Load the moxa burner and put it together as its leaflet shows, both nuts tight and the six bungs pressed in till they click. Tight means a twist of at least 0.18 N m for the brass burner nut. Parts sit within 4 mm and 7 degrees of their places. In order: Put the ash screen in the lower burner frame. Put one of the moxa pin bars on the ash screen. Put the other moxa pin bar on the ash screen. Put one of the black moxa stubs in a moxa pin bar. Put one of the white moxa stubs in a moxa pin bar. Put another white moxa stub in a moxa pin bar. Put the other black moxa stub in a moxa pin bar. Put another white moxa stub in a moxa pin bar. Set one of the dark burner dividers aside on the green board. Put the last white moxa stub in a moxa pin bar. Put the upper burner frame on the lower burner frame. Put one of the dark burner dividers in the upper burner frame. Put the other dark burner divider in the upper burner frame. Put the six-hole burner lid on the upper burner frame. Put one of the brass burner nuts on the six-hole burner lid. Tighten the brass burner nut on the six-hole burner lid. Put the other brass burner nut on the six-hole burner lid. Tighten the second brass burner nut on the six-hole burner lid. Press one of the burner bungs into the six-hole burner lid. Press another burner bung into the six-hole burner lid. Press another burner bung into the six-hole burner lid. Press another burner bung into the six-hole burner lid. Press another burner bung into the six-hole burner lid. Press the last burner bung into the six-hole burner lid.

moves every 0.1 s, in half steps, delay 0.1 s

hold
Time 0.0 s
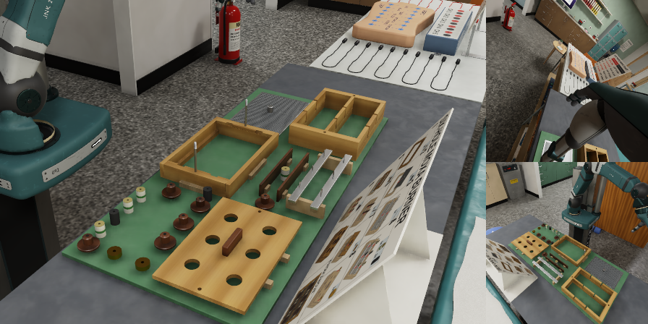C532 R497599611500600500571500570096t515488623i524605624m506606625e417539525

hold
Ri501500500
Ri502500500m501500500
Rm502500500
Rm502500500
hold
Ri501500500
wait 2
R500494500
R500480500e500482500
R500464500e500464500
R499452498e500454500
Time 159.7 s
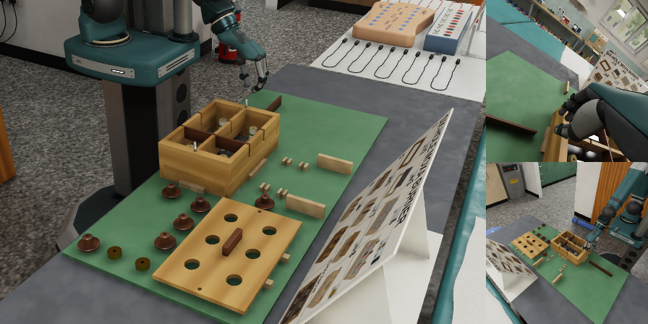C532 R510629548508600503576497435016t515531625i524563626m506562626e428519601

R539554568496470507500
R531568556497478505500
R520566536499486502500
R509552518
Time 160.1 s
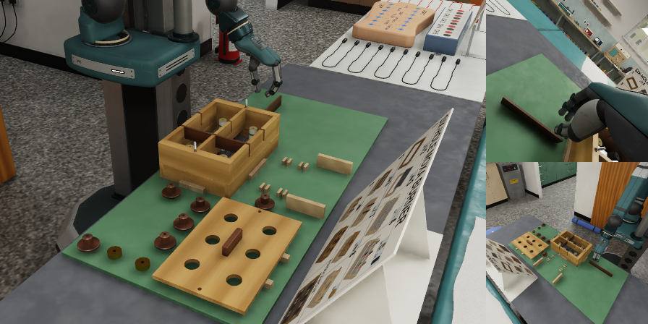C532 R518640562501600500588500453016t515531625i524563626m506562625e437522599

R502528508500498500500
R501510504
hold
hold
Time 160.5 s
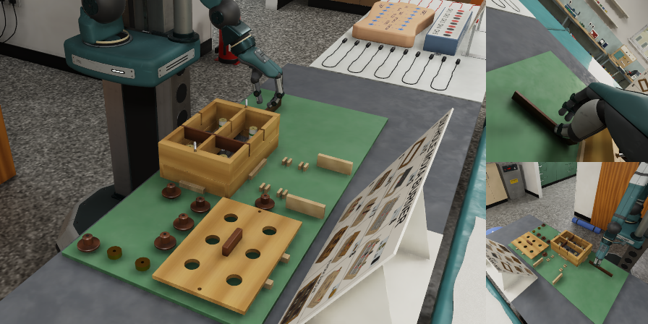C532 R519647564500600500589500455016t515531625i524563626m506562625e443525598

R500522500
R498542501
R500542500
R500528500
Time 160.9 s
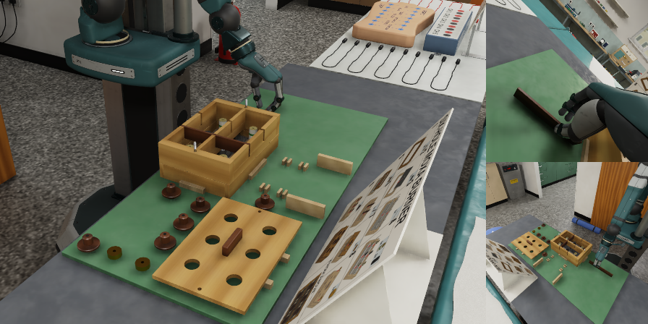C532 R519652564500600500589500455016t515531625i524563626m506562626e446527596

R498514501
hold
R500500500
Rt500507500i500494500m500495500
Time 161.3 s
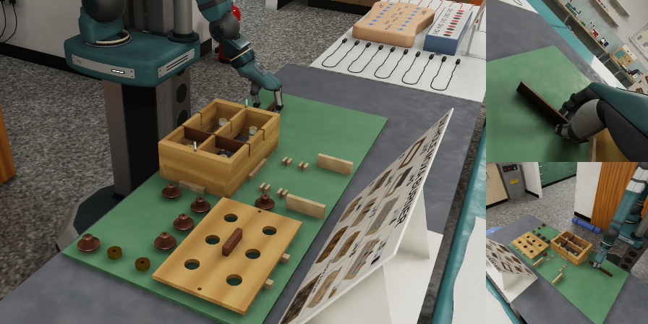C532 R519655564500600500589500455016t515531625i524563626m506562625e449529595

hold
Rt500507500i499493500m500494500
Rt500507499i499493499m500494499
R500496500i500493500m500494500
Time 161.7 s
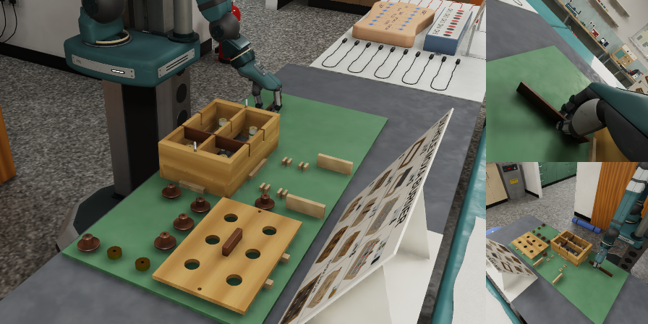C532 R519655564500600500589500455004t515538625i524556626m506557626e449529595

R500474500t500504499i500498499m500499499
R498446499t500508497i499497498m500498498
R492420492500504500500t501510497
R487404481501510498500m500497498
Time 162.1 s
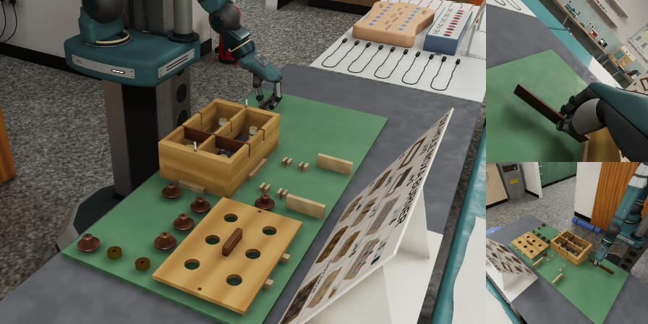C532 R518648564500600500589500455001t515539625i524555626m506556625e445526597

R478404464505518495500i499496499
R468414450506526492500t501507498
R459436438506532492500
R455456433508534490500
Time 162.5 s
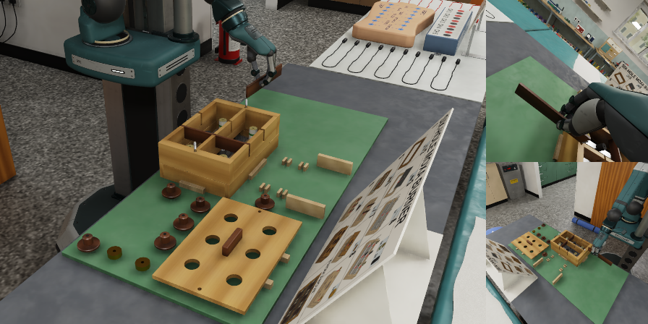C532 R513628555506600503581497442001t515540625i524555626m507556625e429520602

R454472429508534490500
R452484430506534490500
R450494428505536488500
R449498427505536486500
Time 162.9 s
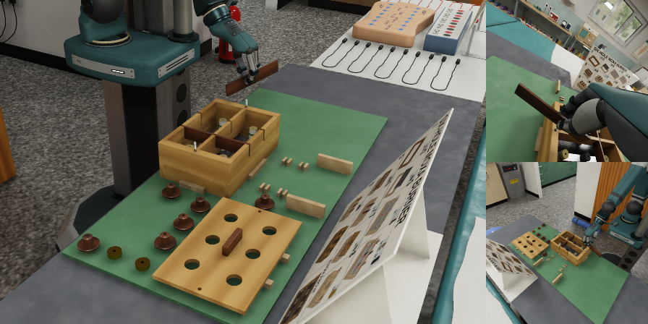C532 R504623542515599506563495423001t515540625i524555626m507556625e423518603

R449500427505536486500
R449502427505534488500
R450502428503534487500
R450502430503532487500
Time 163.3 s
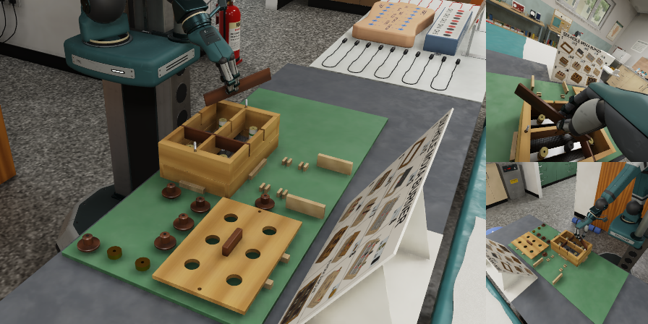C532 R495622527526596505540494409001t515540625i524555626m507556625e422518601

R458502443501526489500
R468502459502518493500
R481502476501510496500
hold
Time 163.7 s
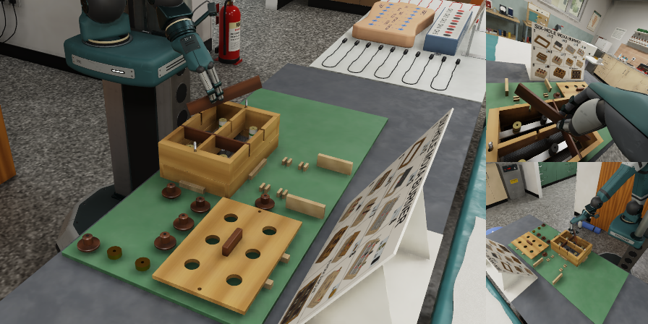C532 R488623516533594502523493403001t515540625i524555626m507556625e421519597

hold
R498500499
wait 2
R498500499500500500500
hold
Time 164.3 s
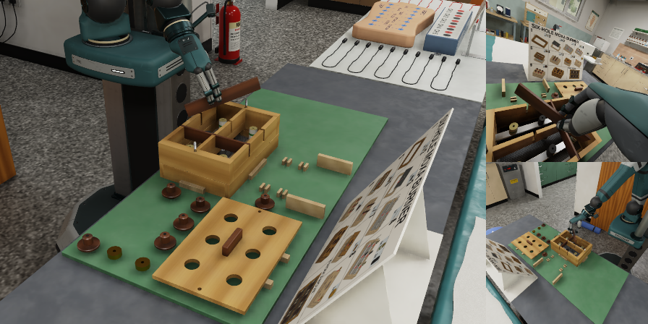C532 R487623516534594501523493403001t515540625i524555626m507556625e421519597

hold
Rt502508498i499495498
hold
hold
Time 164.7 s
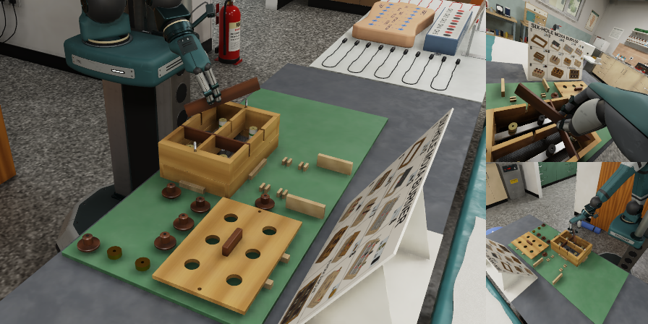C532 R487623515534594501522493403001t515540625i524555626m507556625e421519597

B497500500
B489500500
B477500500
B465500500
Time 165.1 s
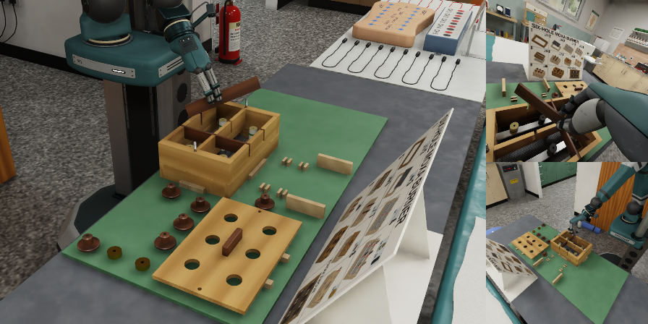C532 R488623517534594501522493403001t515540625i524555626m507556625e422519599

R501498502 B454500500
B446500500
B440500499
B436500499
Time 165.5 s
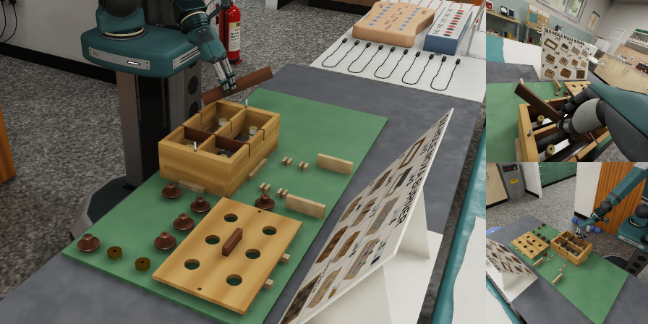C532 R496623534534594501522493403001t515540625i524555626m507556625e431519615

B435500499
B436500500
B440500500
B447500500
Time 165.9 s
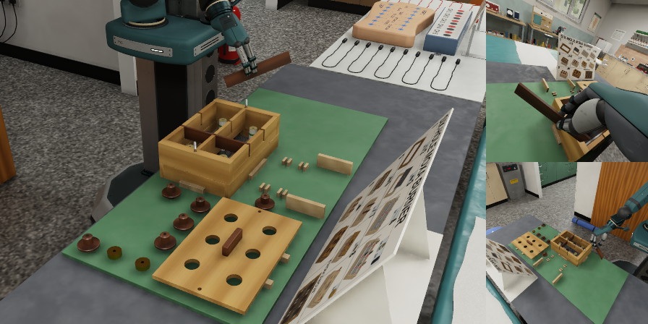C532 R509623558534594501522493403001t515540625i524555626m507556625e443519640

B456500500
B467500500
B479500500
B491500500
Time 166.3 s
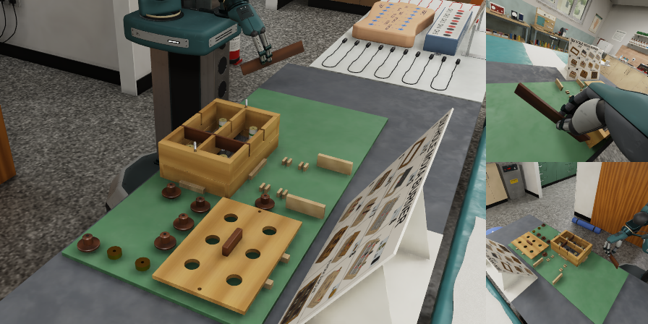C532 R517623576534594500522493403001t515540625i524555626m507556625e452519657

hold
hold
hold
hold
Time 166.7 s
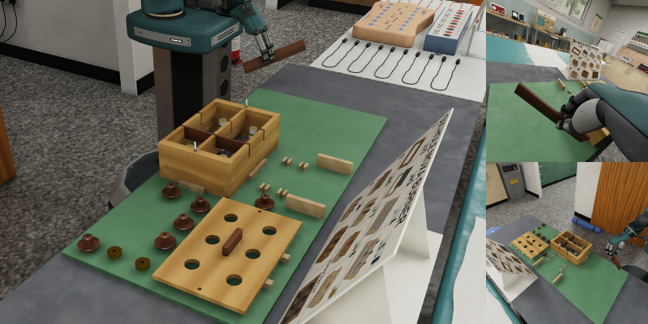C532 R518623578534594501522493403001t515540625i524555626m507556625e453519660

hold
R490496486501506498500
R480494470502514493500
R466496451501522489500
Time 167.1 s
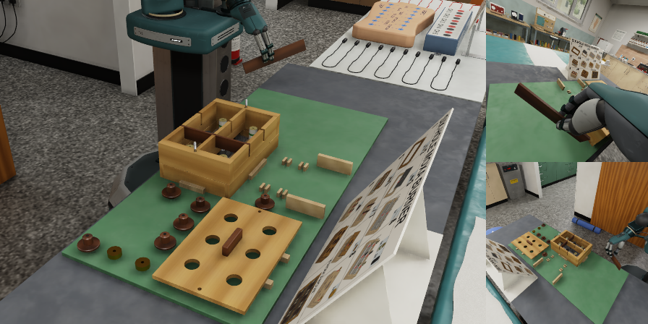C532 R518622577534594500520493402001t515540625i524555626m507556625e453519659

R456498435503528487500
R451498426504532484500
R448498423502534483500
R444500420502534483500
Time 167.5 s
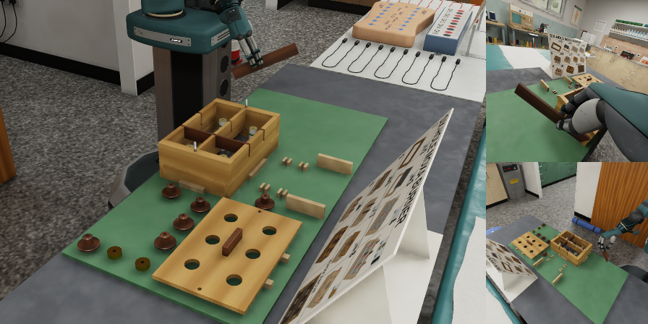C532 R510622564543590495500495400001t515540625i524555626m507556625e453520654

R441502418502534483500
R441502416499532482500
R440502415499532482500
R441504416499532482500
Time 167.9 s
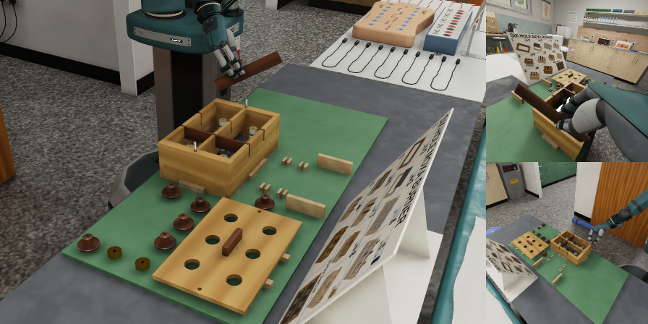C532 R499622546552584485475498403001t515540625i524555626m507556625e452523646

R442504420499530482500
R452506434498524484500
R465508453497516488500
R479506475498508494500
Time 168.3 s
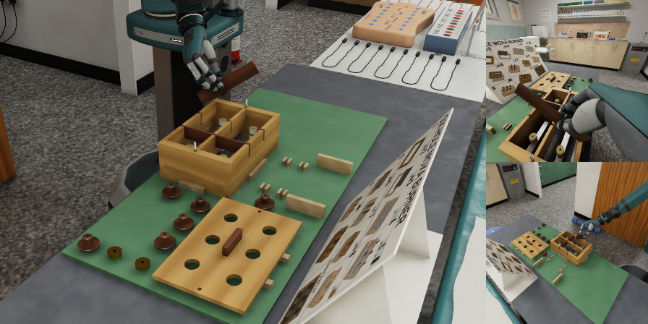C532 R489622530558577473456502410001t515540625i524555626m507556625e451527636

Rt503508497m499497499
hold
hold
R498500499500500500500
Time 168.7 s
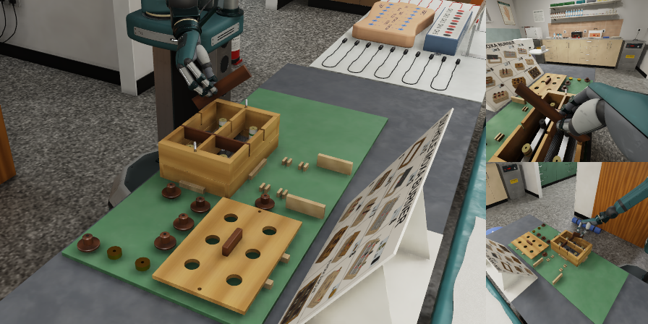C532 R486623526559575470452503412001t516540625i524555626m506556625e451528634

hold
R499500502498500501500
R497500505496502499500
R495502503
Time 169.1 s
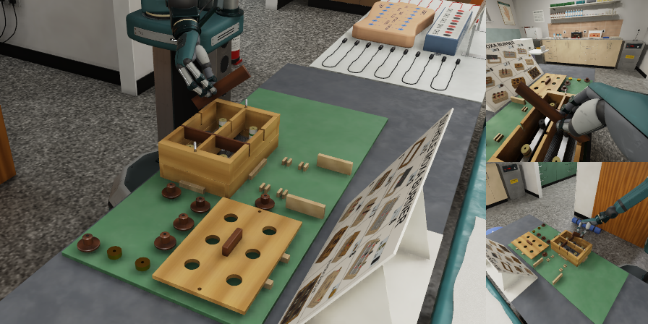C532 R486623526559575470452502412001t516540625i524555626m506556625e451528634

R496506501
R500506500
R499506498
R500506500
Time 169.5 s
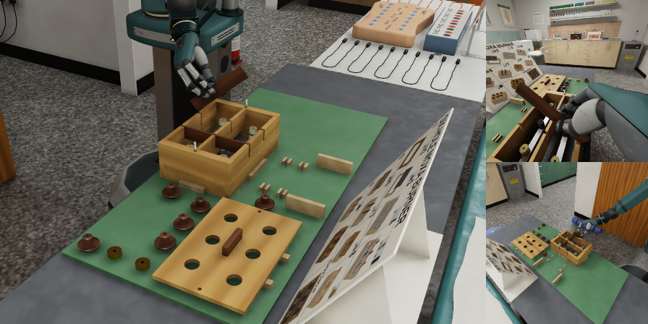C532 R485624527559574469452502412001t516540625i524555626m506556625e451529634

R501504504
R501504504
R499502498
R499504496
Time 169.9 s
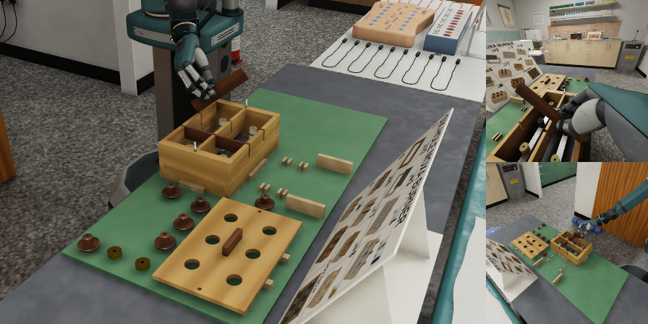C532 R486625527559574469452502412001t516540625i524555626m506556625e451529633

R501504502500500500500t501508497
R501506504
R501508502
R499510498
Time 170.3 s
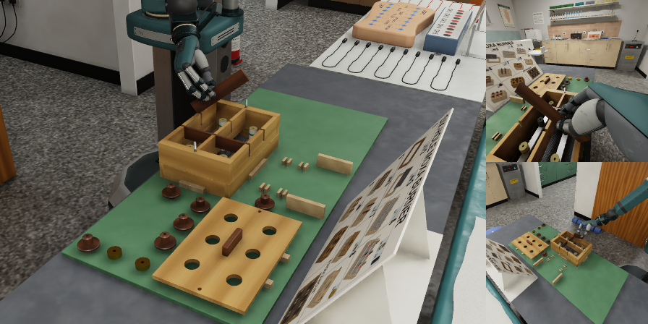C532 R486626527559574469452502412001t516540624i524555626m506556625e451529633

R499506498
R500504500
hold
hold
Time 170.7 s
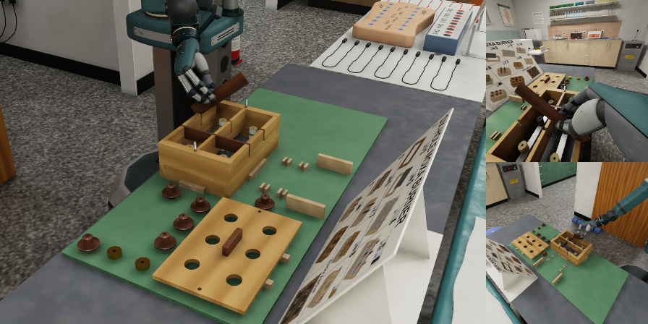C532 R486628527559574469452502412001t516540624i524555626m506556625e451530632

hold
R498514501495502495500
R501530502491504490500
R506532498494504491500
